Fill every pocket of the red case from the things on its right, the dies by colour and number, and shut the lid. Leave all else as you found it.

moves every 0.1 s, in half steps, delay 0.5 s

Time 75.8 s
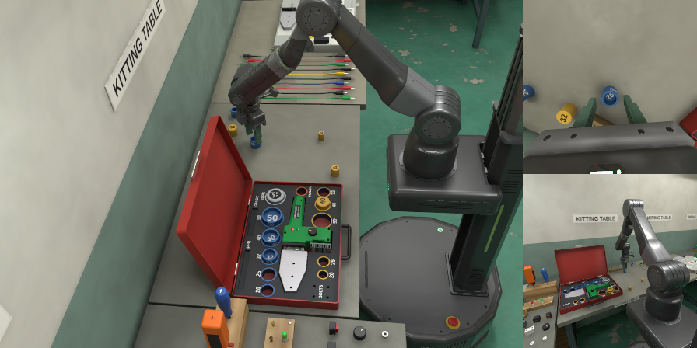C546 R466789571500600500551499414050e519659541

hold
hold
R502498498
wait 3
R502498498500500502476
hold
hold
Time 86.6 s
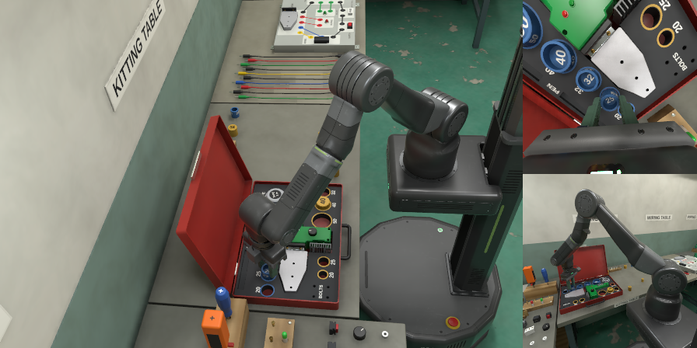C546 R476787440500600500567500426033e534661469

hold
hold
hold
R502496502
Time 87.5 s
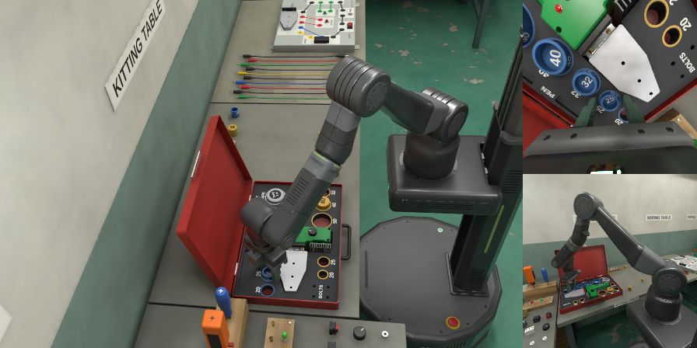C546 R476790440500600500567500426048e533663468

R508468592500498500500
R509482604
R507492608500498500500
R508498610502496500500
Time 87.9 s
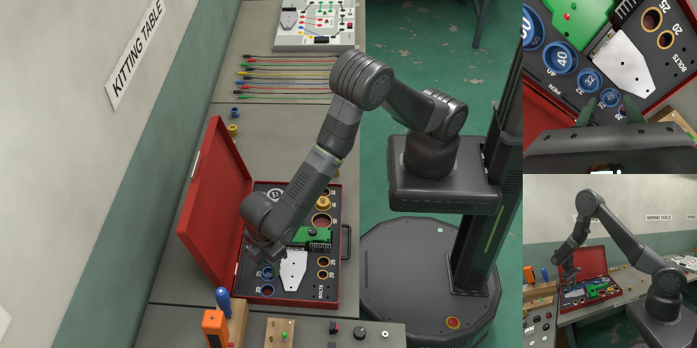C546 R476784442500600500567500426048e535659470

R508498610502496500500
R510498610
R509498608500498500500
R509498608500496500500
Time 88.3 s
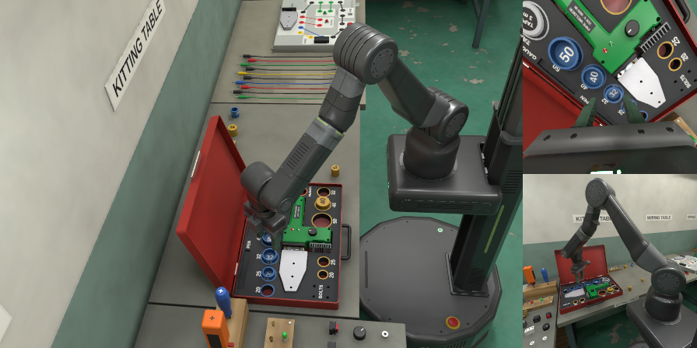C546 R478777460500600500568500427048e538651481

R508498610
R508498610502498500500
R508498610502498500500
R504498608500496502500
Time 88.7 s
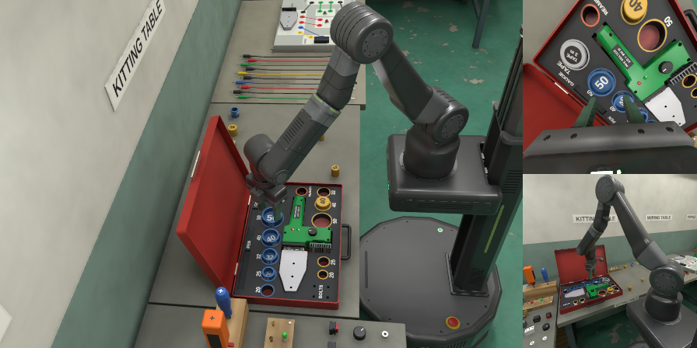C546 R479777483500600500570500429048e537647493

R498498609
R489498608502498500500
R479498605502498500500
R469498602502496500500
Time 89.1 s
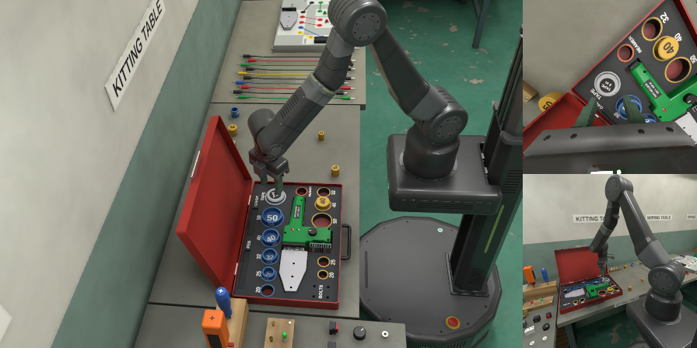C546 R480777507500600500572500430048e536644505

R460500599
R452500596500498500500
R445498592500498500500
R441498591502496502500
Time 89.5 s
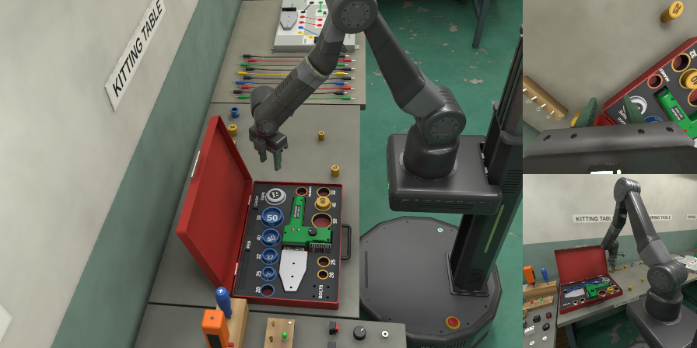C546 R480777531500600500573500432048e534644518

R441498589
R441500587500498500500
R441504587500498500500
R446510580
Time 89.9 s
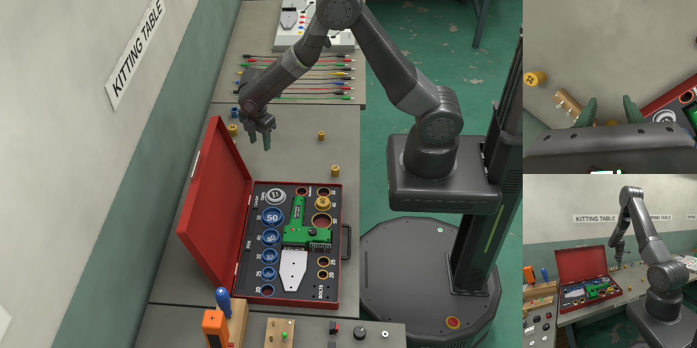C546 R471777552500600500575500433048e528649530

R455516567502498502500
R470520543
R486520522
R495512509
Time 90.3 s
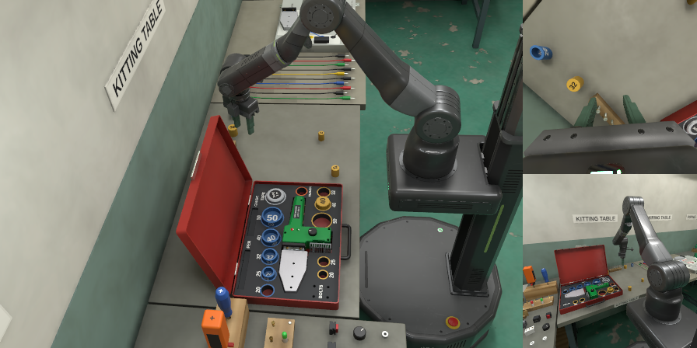C546 R458777572500600500576500435048e520658540

R498504502500498500500
R500500500
hold
hold
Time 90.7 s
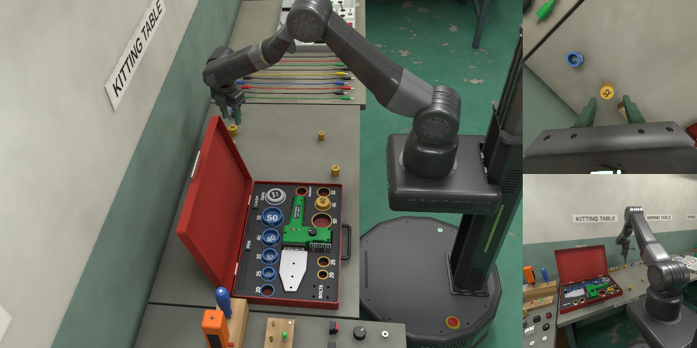C546 R448780587500600500577500436048e513668548

hold
hold
hold
R502498496
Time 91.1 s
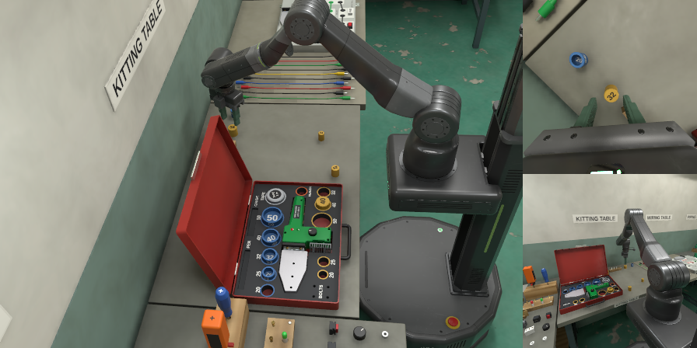C546 R447782588500600500578500437048e512670549

hold
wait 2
R502506496
R501516494
R501526494
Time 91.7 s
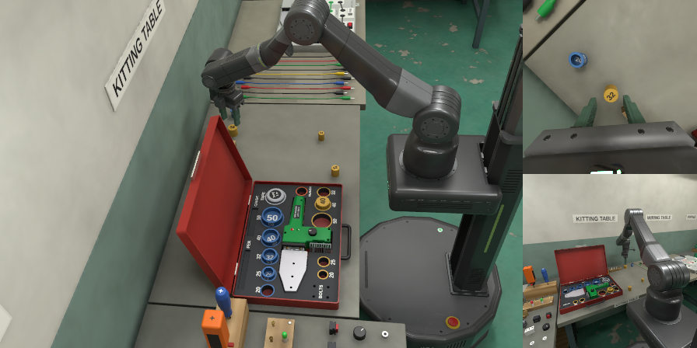C546 R447782588500600500577500437048e512670549

R502532496500502502500
R504530498
R504520498500500500500
R502510498
hold
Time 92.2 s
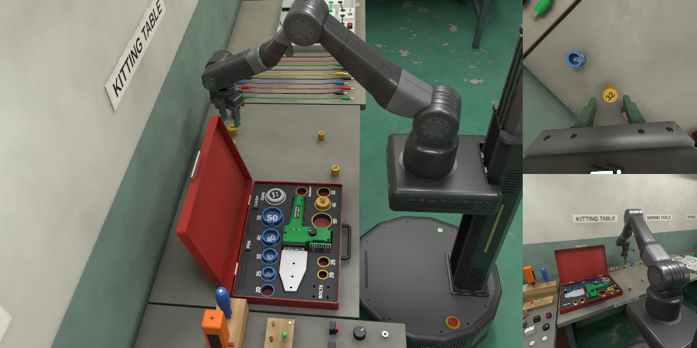C546 R447784587500600500577500437048e511671549

hold
hold
R502498500500500500476
hold
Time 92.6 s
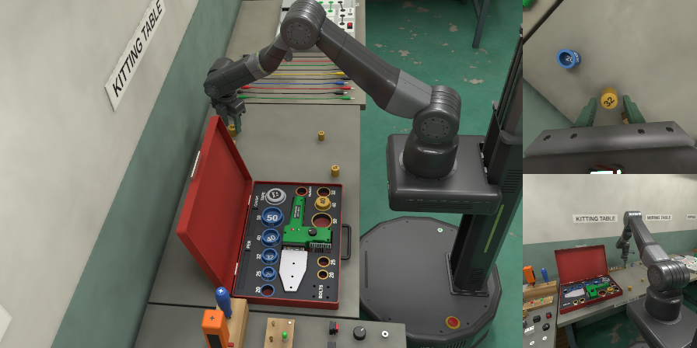C546 R447790587500600500577500436048e510674549

hold
hold
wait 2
R502490500
R502476500500500500490
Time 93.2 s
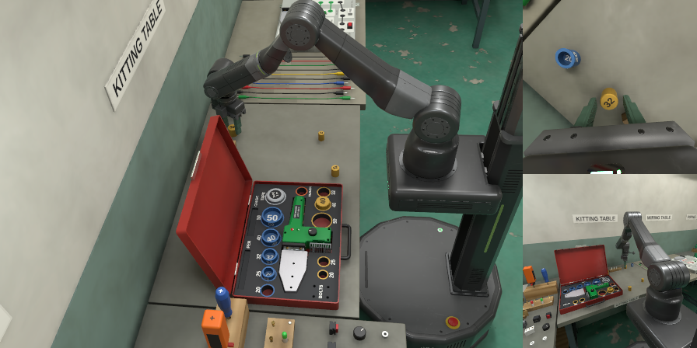C546 R447791587500600500577500436042e509674549

R505454493
R512434485500498500500
R529430469500496500500
R545438451500494500500
R559456433500490500500
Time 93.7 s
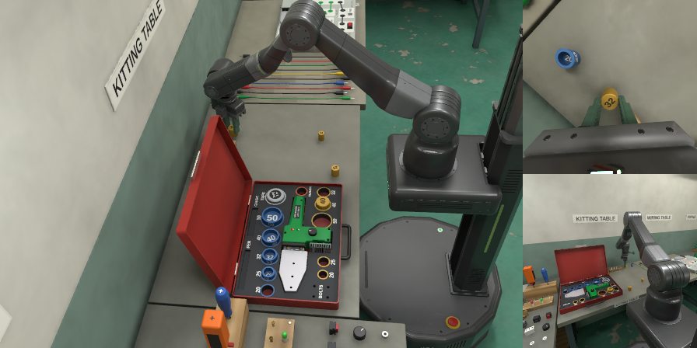C546 R447790587500600500577500436031e509674549

R570474424500488500500
R576488419500490500500
R576496418500490500500
R574498418500488498500
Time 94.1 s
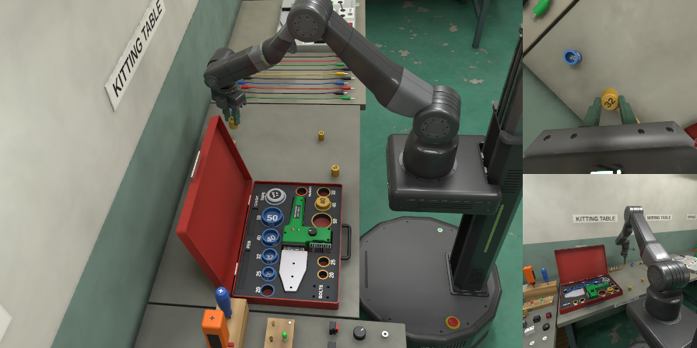C546 R450778583500600500578500437031e515665546

R574498420500488498500
R576498419500488500500
R576498418498488500500
R576498418498488500500
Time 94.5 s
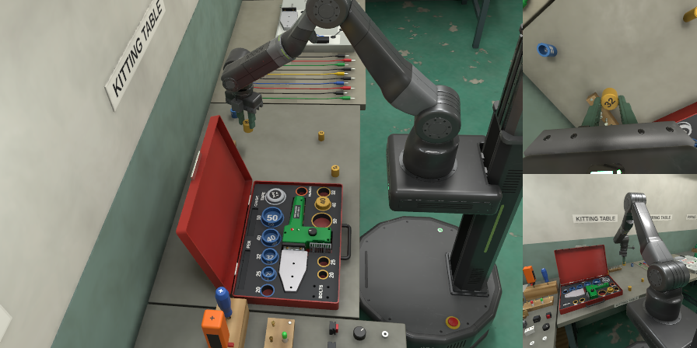C546 R464772568499600500582501443031e526651537

R576500419500490498500
R576500419500490498500
R574498420500488500500
R574500420498488500500
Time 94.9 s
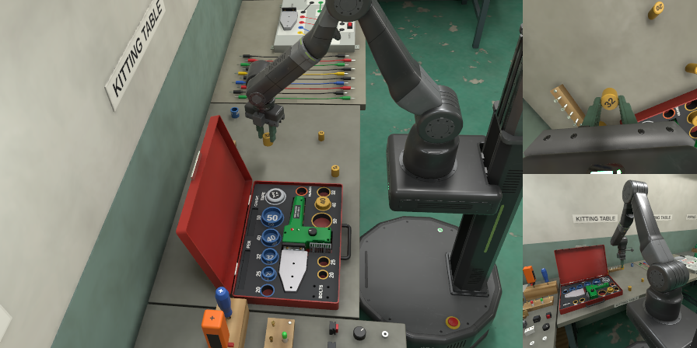C546 R480772550499600501587501451031e536643528

R576506419498488500500
R569514426500490500500
R559526435500492498500
R541534453498494498500
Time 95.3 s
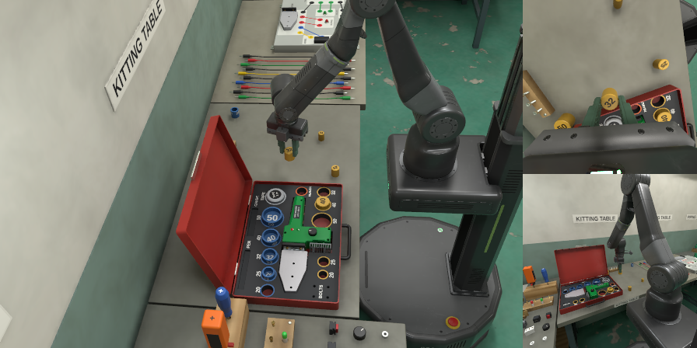C546 R496772532500600501591500458031e546637519

R522536478
R507526493
hold
R500502500
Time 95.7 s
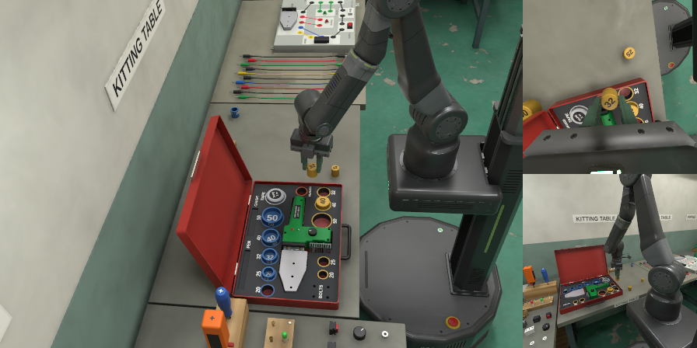C546 R512774515499600501594501467031e555633510

hold
hold
hold
hold
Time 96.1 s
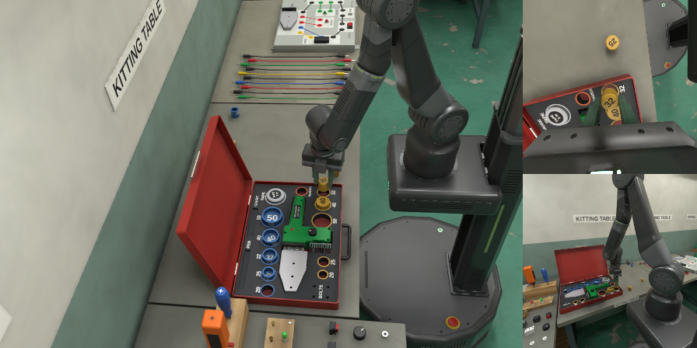C546 R518781509500600500595500469031e551636504

R500500504
hold
hold
hold
hold
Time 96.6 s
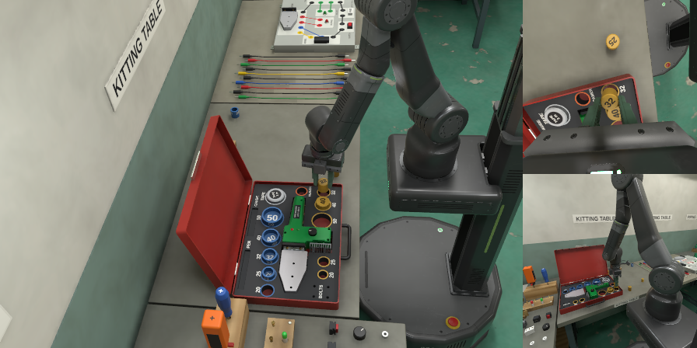C546 R518781509500600500595500469031e550636504

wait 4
R502508498
R504518498500498500500
R504526498
R502528500
R502526500
R502522502
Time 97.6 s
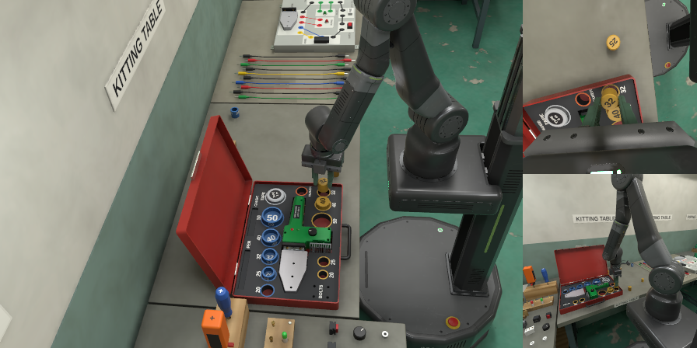C546 R518782509500600500595500469031e550636504

R502512502
hold
hold
R500500500500500502514
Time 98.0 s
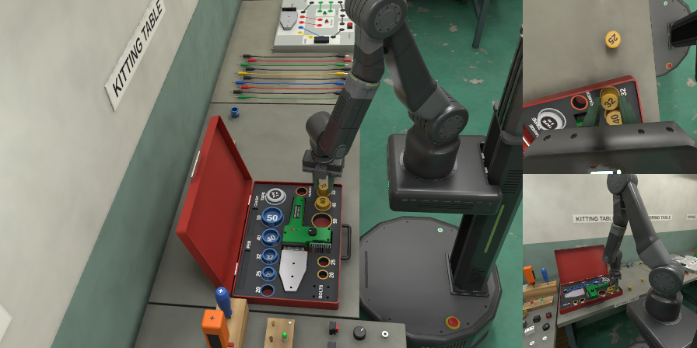C546 R518787508500600500595500470031e544640501

hold
R500500500500500500500
hold
hold
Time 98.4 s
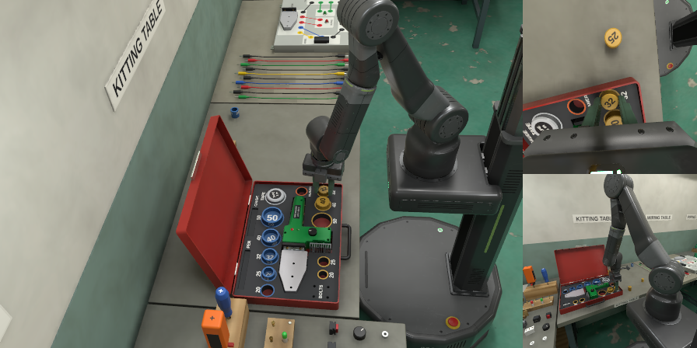C546 R518790509500600500595500470031e541642500

R502498502
R502490502
R502476502
R497460508
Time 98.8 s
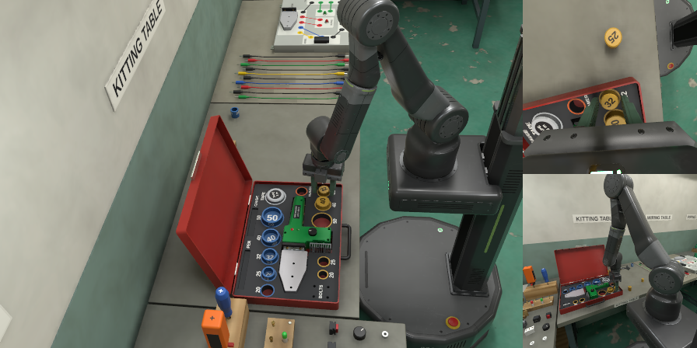C546 R518790508500600500595500470045e541642500

R486450524
R471452545
R453464569
R443478585500502500500
R439490591
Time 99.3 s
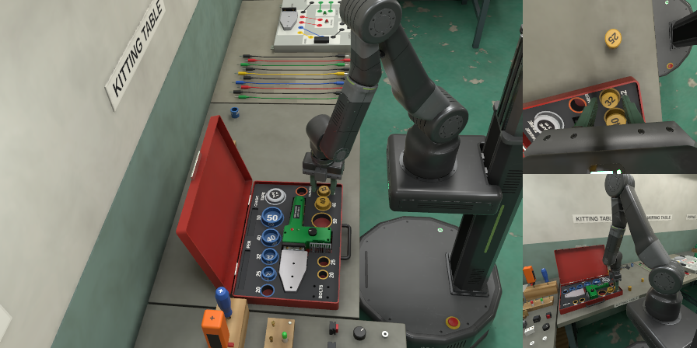C546 R518788509500600500595500470045e544640501

R438498593
R438500593
R438500593
R438500593
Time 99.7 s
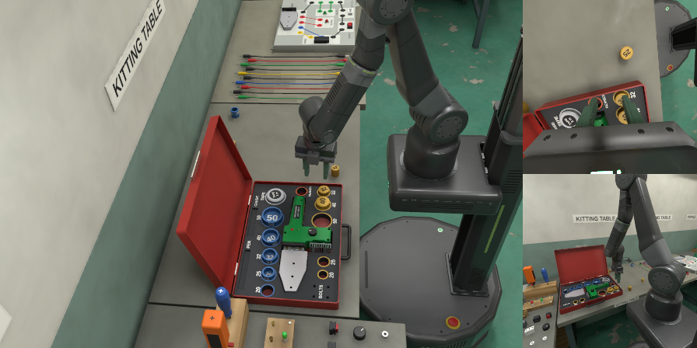C546 R512778518500600500595500470045e550636510

R438500593
R439500591502502500500
R439498591
R437498591
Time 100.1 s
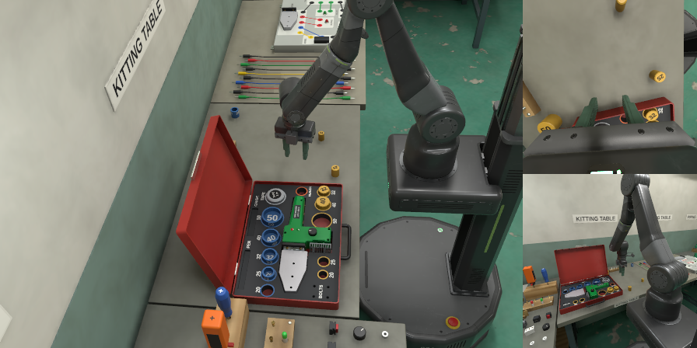C546 R498777538500600499595500469045e543639522

R439498591
R439500591
R439498591500502502500
R439498591
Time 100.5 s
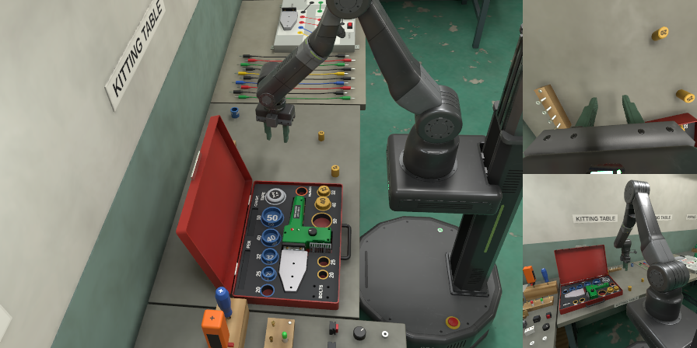C546 R484777558500600500595500469045e534645533

R439500591
R437502591
R443506585
R448514576
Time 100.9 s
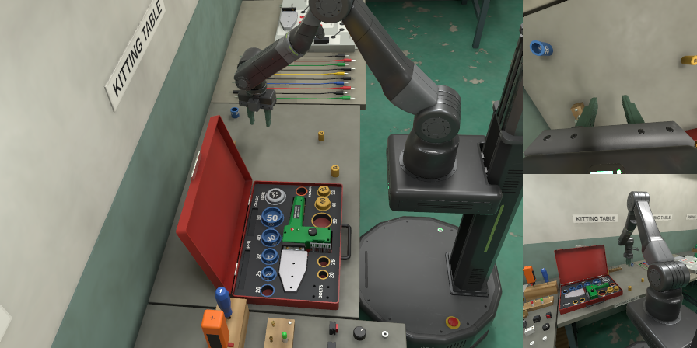C546 R471777578500600500595500468045e526653543

R460520559
R480524534
R491518513
R496508502
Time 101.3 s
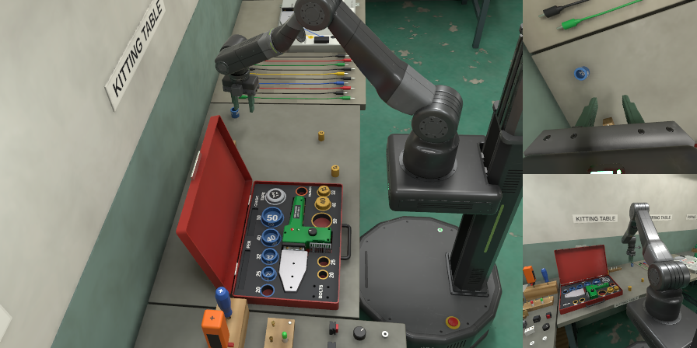C546 R457777598500600499595500468045e518665555

R500502498
R502500498
hold
hold
